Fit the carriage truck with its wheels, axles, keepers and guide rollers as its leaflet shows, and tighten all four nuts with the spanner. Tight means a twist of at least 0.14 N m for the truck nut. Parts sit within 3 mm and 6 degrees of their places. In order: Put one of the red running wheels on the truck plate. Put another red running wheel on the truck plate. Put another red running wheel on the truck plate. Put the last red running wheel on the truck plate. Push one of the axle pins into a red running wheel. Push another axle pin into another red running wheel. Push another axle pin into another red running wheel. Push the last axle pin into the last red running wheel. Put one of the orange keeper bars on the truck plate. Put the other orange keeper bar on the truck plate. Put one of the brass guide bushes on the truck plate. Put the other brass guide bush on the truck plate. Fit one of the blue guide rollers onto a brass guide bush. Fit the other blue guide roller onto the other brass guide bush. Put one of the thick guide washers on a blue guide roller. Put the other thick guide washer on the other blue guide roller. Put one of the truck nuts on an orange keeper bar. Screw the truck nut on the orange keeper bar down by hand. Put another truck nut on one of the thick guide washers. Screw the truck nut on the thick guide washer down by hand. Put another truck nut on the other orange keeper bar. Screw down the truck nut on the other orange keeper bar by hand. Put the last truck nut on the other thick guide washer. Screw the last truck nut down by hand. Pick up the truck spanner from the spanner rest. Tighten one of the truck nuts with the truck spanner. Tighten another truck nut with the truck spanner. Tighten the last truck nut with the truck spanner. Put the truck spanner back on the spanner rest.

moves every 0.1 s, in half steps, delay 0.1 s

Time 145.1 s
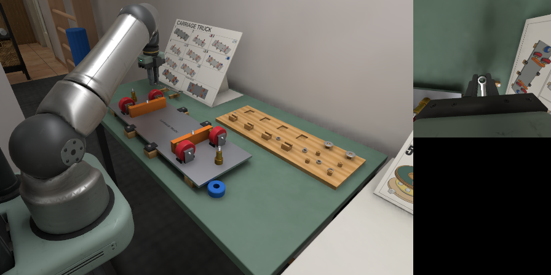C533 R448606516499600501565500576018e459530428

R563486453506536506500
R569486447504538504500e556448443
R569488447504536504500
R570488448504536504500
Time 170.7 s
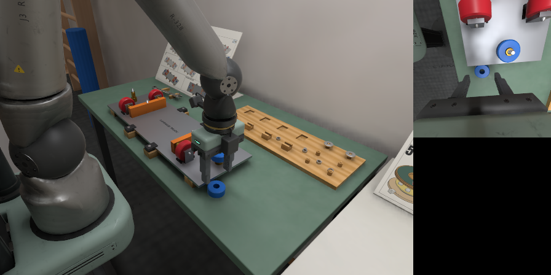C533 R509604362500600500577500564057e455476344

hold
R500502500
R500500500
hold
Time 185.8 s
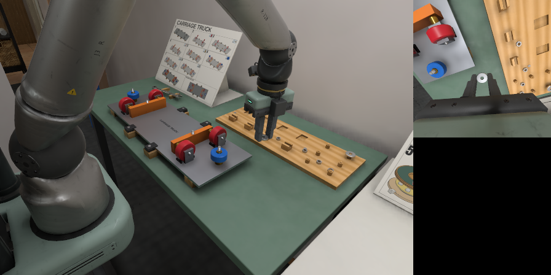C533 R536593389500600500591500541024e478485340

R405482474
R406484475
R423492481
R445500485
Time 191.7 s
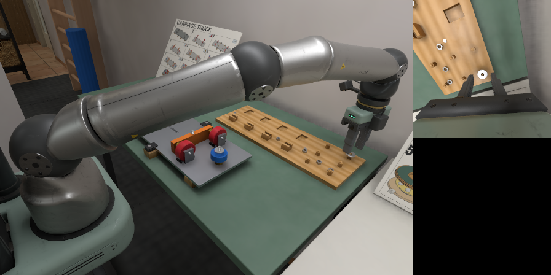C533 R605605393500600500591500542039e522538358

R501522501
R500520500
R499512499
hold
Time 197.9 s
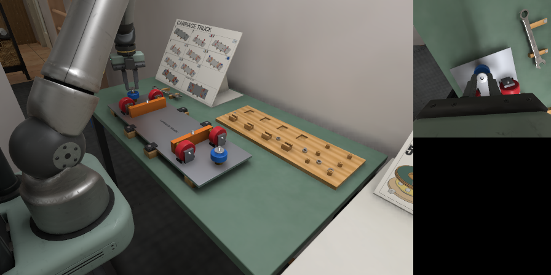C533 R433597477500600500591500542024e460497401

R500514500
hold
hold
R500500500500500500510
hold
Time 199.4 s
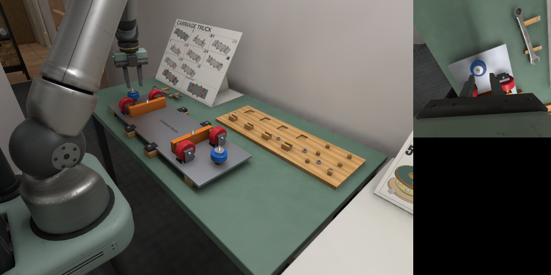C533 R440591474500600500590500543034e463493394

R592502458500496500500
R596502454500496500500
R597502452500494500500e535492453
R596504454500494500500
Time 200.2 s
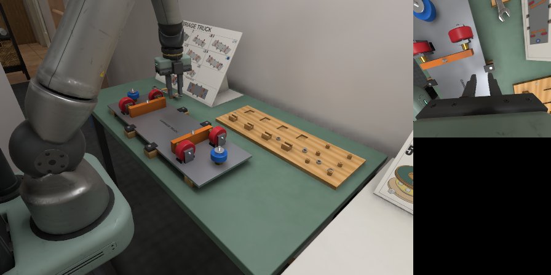C533 R482593454500600500587500549026e476489374

R596506454500496500500
R596508454500496500500
R596508454499496499500
R596508454499496499500e538516470
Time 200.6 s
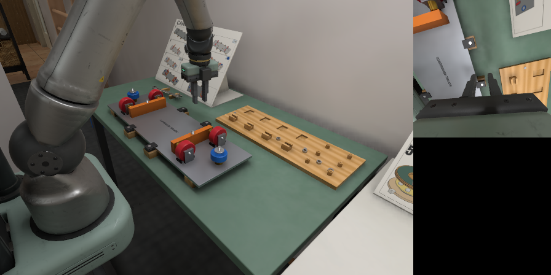C533 R503594443500600500585500553026e483491367

R594508455500494500500
R596508454500494500500
R594506455500496500500
R596506454500496500500
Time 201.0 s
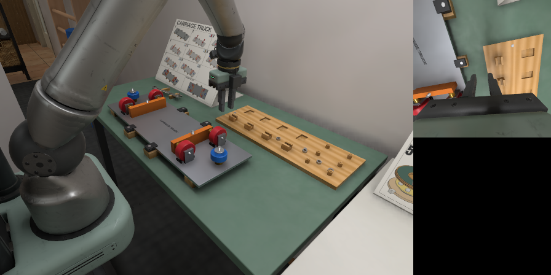C533 R525596433499600500583501556026e491495361

R596508454500496500500
R596508454500496497500
R594508455500496497500
R586508458500494500500
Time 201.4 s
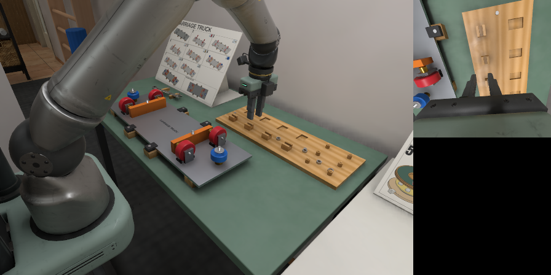C533 R546598423500600500581500559026e499501356

R568516468
R545526477
R523530488
R510530496
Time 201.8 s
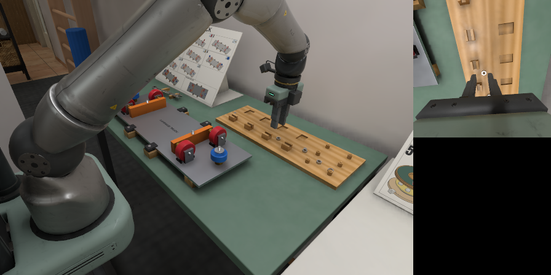C533 R559602417499600500580501560026e505508355

R503518500
R500506500
hold
hold
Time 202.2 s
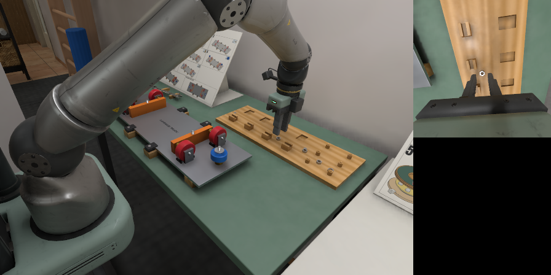C533 R560605417500600500580500560026e506508355

hold
hold
R500500500500498500500
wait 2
R500514500e507510496
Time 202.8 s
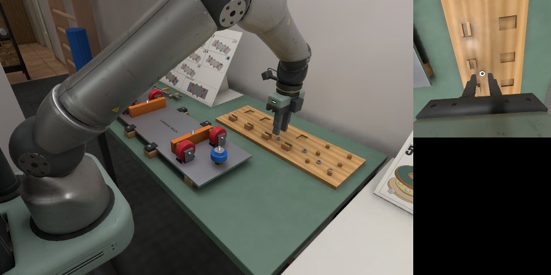C533 R560605417500600500579500561026e506508355

R501526501
R501530501
R499526501
R499516499
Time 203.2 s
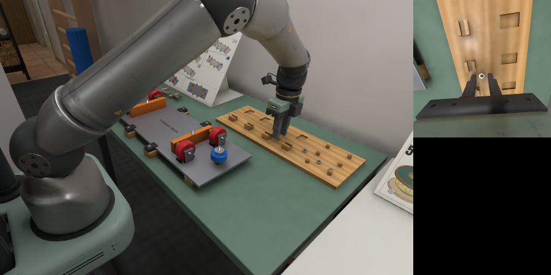C533 R560610417500600500579500561026e508512355

hold
R500500500
R500500500500500500481
hold
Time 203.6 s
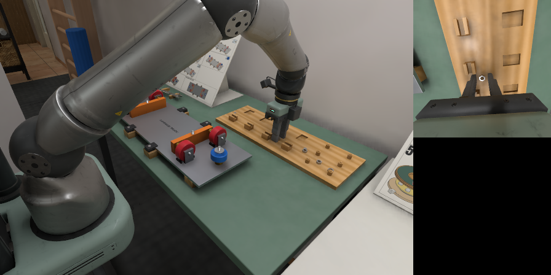C533 R560612417500600500579500561026e508512355

R500500500
hold
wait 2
R500484500
R496470501
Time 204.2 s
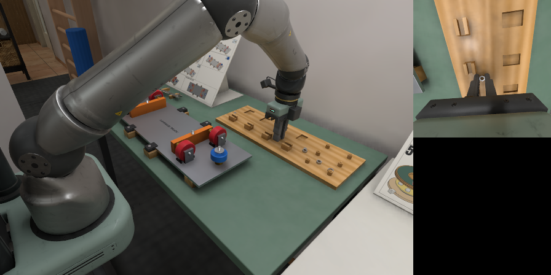C533 R560611417500600500579500561012e508511355

R482464507500498500500
R465466513500494500500
R439472522500488500500
R418482529500484500500
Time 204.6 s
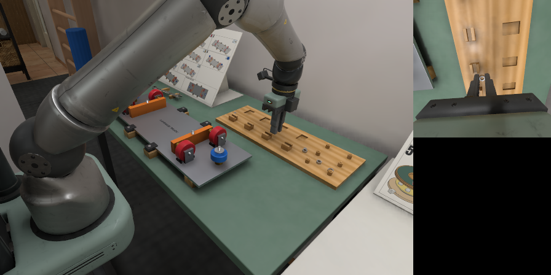C533 R554604419500600500577500564012e503505355

R408488533500482500500
R404488535499482501500
R401488535499482501500
R403486536500482500500e469474509
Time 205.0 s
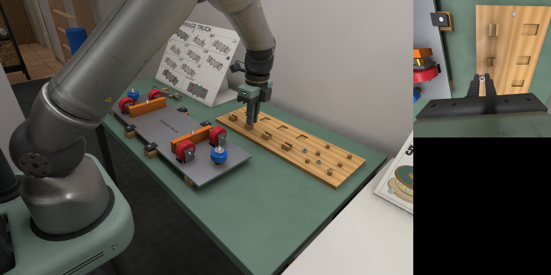C533 R534601426500600500568500574012e494497358

R404486535501482501500
R404488535501482501500
R401488535499482501500
R401486535499482501500
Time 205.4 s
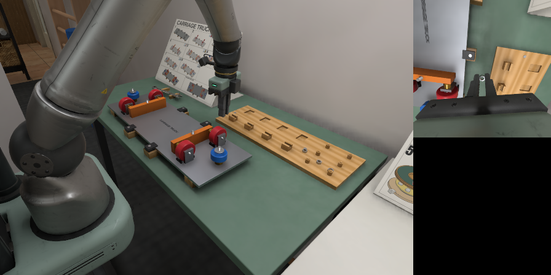C533 R512598434500600500557500582012e487492361

R404486535500482500500
R404486535500482500500
R403488536501480501500
R404488535501482501500
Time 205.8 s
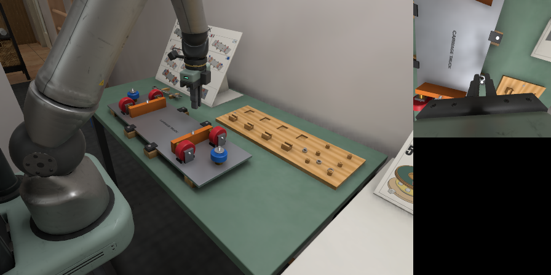C533 R490595442500600500544500590012e480488366

R403486533500482500500
R403486536500482500500
R403488536499482501500
R408488533499482501500e489506534
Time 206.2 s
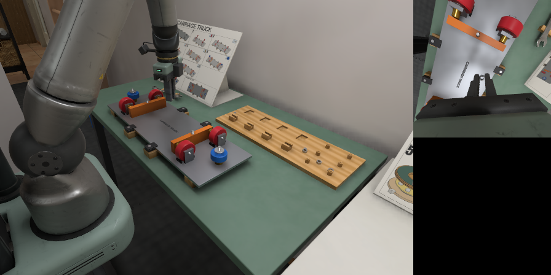C533 R468592449500600500531500595012e474487373

R422494528501484501500
R441504520501488501500
R465514513
R486522506500498500500
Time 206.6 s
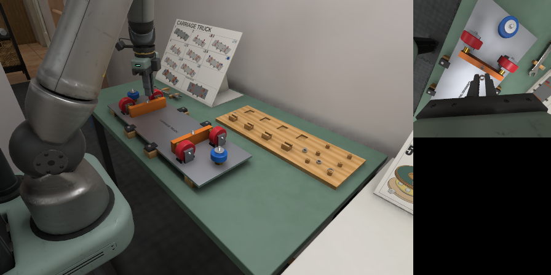C533 R452592455500600500521500598012e472489379

R497516500
hold
hold
hold
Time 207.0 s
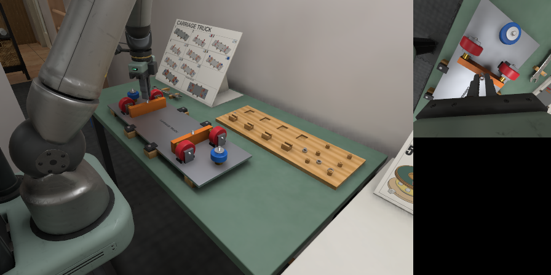C533 R451594455500600500520500598012e473490380

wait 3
R499506501
R499512501
R500512500
R500510500
R500510500
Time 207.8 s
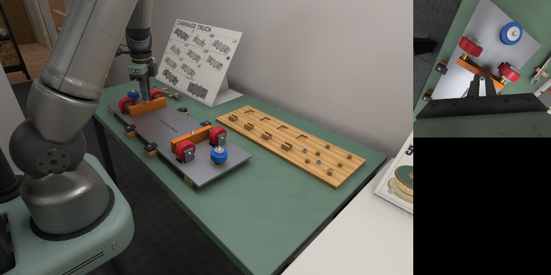C533 R451596455500600500520500598012e473491381

R500508500
R500504500
hold
hold
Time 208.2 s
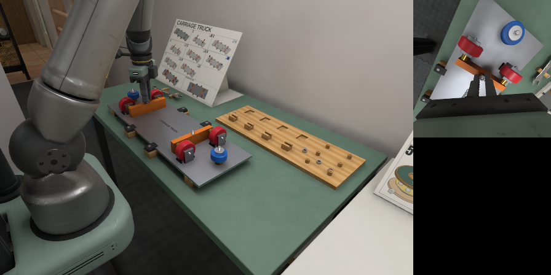C533 R451598455500600500520500598012e473491382

R500502500500536500500
R501502501500572500500
R501502501500588500500
R501502501500596500500
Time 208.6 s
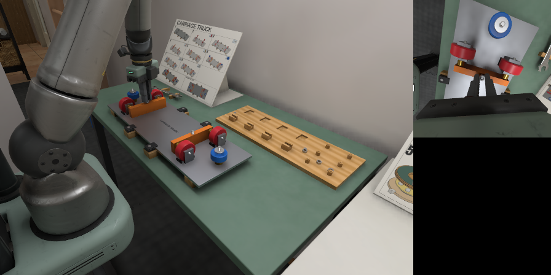C533 R451598455500600500561500579012e468488382

R501502501500600500500
R501502501500602500500
R501502501500602500500e473492505
R501502501500602500500
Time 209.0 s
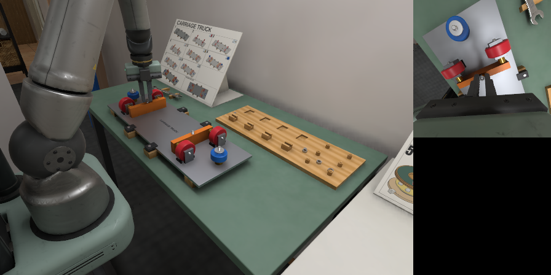C533 R451598455500600500599500514012e461486382

R501502501500602500500
R501502501500600500500
R501502501500600500500
R501502501499600499500
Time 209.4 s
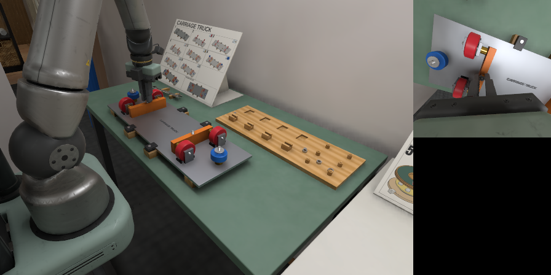C533 R451598455500600500580501440012e454484383

R501502501500602500500
R501502501500602500500
R501502501500600500500
R501502501500600500500
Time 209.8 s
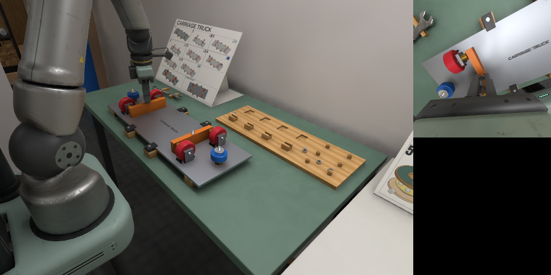C533 R451598455500600500514500401012e449483384

R501502501500602500500
R501502501500602500500e486498503
R500502500500600500500
R501500501500598500500
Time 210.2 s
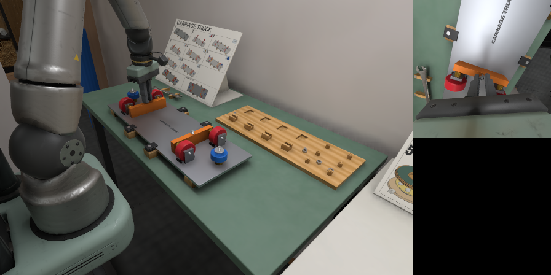C533 R451598455500600500440500420012e445483384

R500500500500582500500
R501500501500560500500
R501500501500542500500
R501500501500530500500
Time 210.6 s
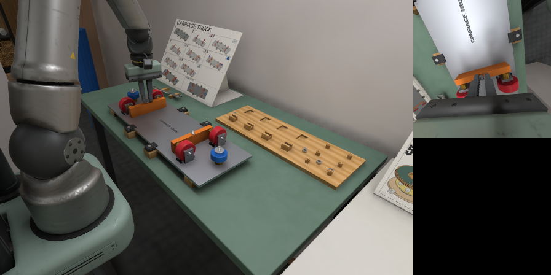C533 R451598455499600500409500459012e442483385

R501500501500516500500
hold
hold
R501500501499500499510
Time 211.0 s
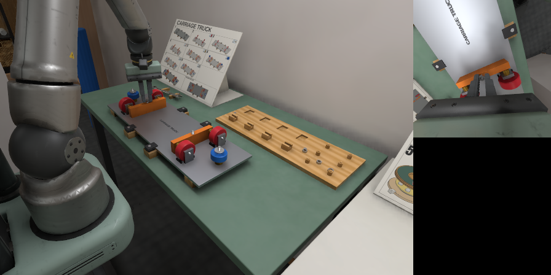C533 R451598455499600500406500466012e442483385

hold
R500500500500498500500
hold
R500500500500494500500
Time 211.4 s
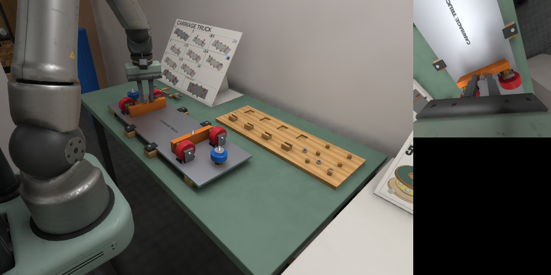C533 R452598455500600500406500466022e442483385

R500500500500464500500
R500500500500432500500
R500500500500410500500
R500500500500396500500
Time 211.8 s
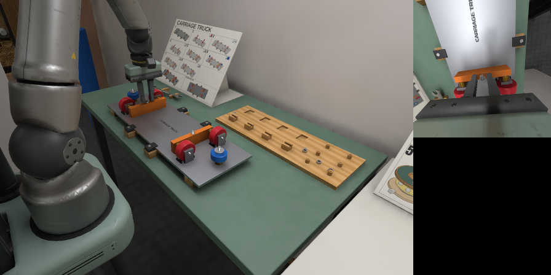C533 R452598455500600500431500427022e444483385

R500500500500392500500
R500502500500392500500e527504495
R500502500500392500500
R500500500500392500500
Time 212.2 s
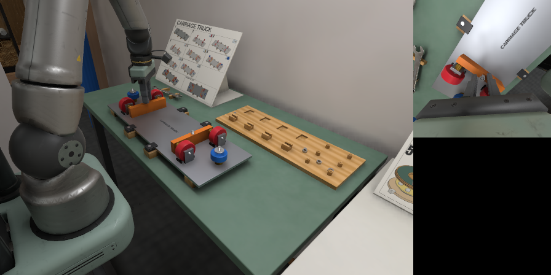C533 R452598455500600500508500400022e449483384

R497498500500392500500
R500500500499392501500
R500500500499392501500
R500500500500392500500
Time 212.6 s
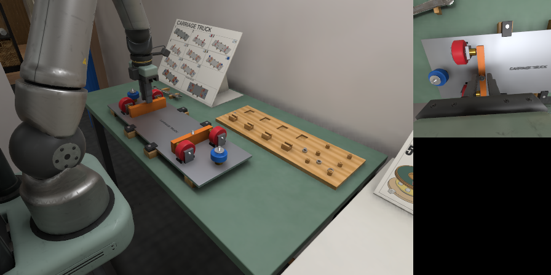C533 R451598455500600500579500439022e454484383

R500500500500392500500e532506495
R500500500500392500500
R501500501500392500500
R500500500500392500500
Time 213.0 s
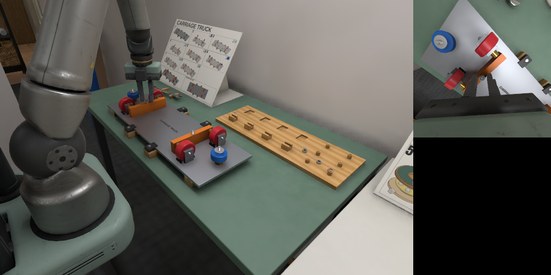C533 R451598455500600500598500519022e461486383

R501500499500394500500
R500500500500392500500
R500500500500392500500e544518498
R500500500500392500500
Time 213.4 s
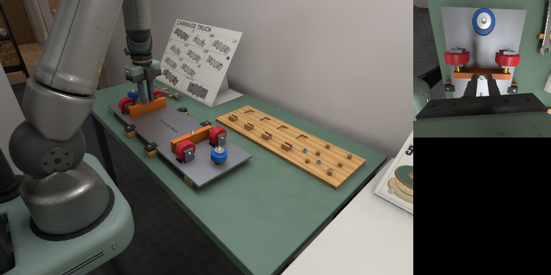C533 R451598455500600500552500585022e469489382

R500500500500392500500
R500500500500392500500
R500500500500392500500
R500500500500396500500
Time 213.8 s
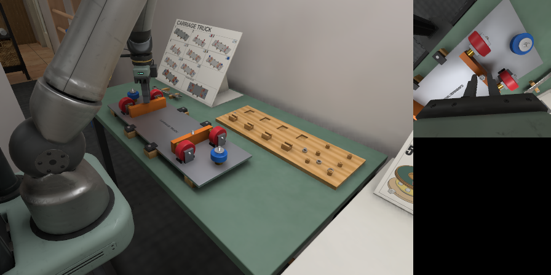C533 R452597455500600500471500596022e479494382

R500500500500416500500e542528500
R500502500501438501500
R500502500500456500500
R500500500500470500500
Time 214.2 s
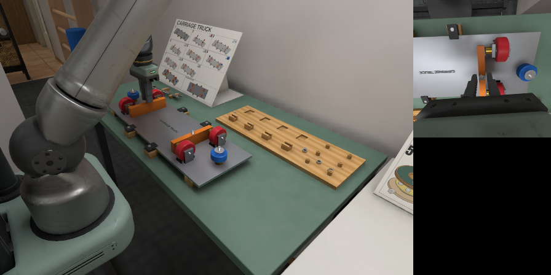C533 R452598455500600500427500569022e486499382

R500500500500486500500
hold
R499500501500500500500
R500500500500500500484
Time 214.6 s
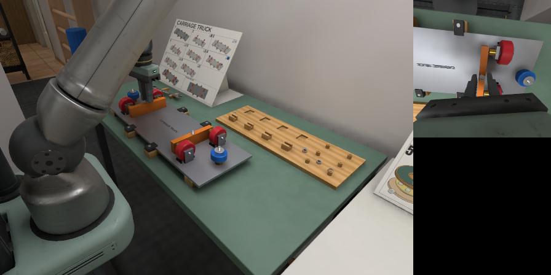C533 R452598455500600500423500564022e487499382

hold
hold
hold
R500500500500506500500
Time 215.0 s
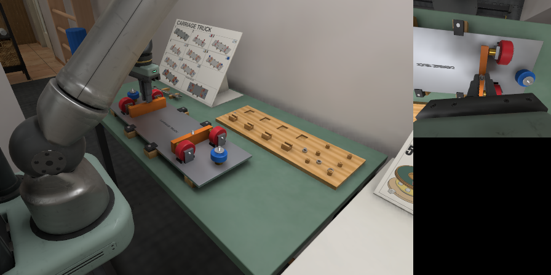C533 R452598455500600500423500564012e487499382

R500500500500536500500
R500500500500568500500
R500500500500590500500
R500500500500602500500
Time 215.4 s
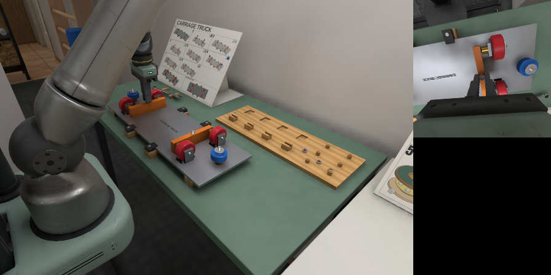C533 R452598455500600500460500591012e481495382

R500500500500606500500
R500500500500608500500
R500500500500608500500e462482502
R500500500500608500500
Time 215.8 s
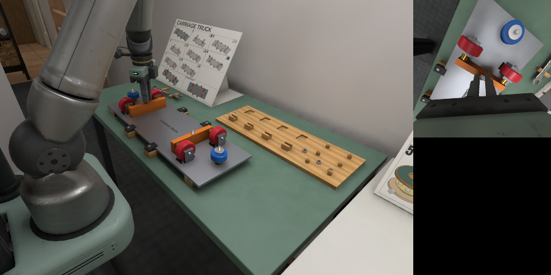C533 R452598455500600500540500591012e471489382

R500500500500608500500
R500500500500608500500
R500500500500608500500
R501500501500608500500
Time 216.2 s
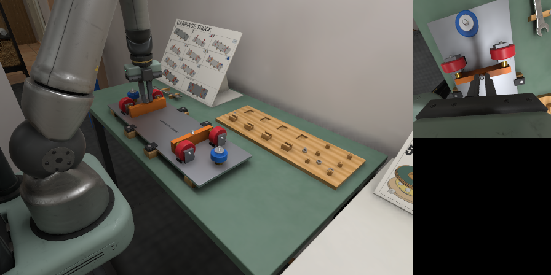C533 R451598455500600500595500531012e462486382

R501500501500608500500
R501500501500608500500
R501500501500608500500
R501500501500608500500
